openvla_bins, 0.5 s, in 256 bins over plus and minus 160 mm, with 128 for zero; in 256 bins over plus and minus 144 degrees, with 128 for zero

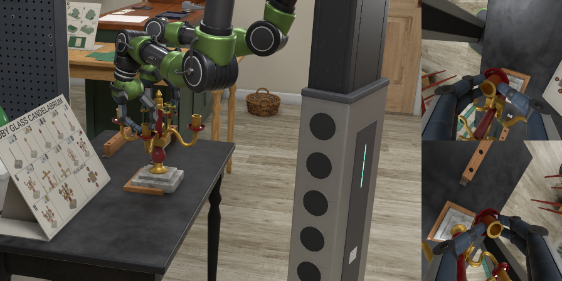R -137 -111 1980, 35 83 42, 83 -49 28, 20, tips 0 -19 145, 12 18 146, -12 19 146. L -185 -40 1765, 39 88 28, -91 33 24, 20, tips 0 19 144, 12 -19 146, -12 -18 146. Base. Camera 1491, 3 -95 -32

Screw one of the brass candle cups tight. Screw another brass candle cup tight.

128 128 130 127 151 134 11 128 125 129 128 130 129 128 130 129 129 127 129 127 151 137 10 128 128 128 128 128 128 128 128 128 128 128 128
